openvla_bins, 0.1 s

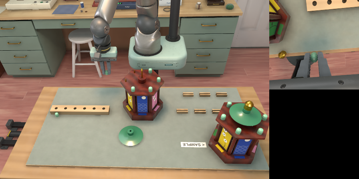R -130 -84 1084, 4 74 68, -100 0 6, 15. Camera 820, -4 -74 -67

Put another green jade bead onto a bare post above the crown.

143 123 118 128 128 128 0
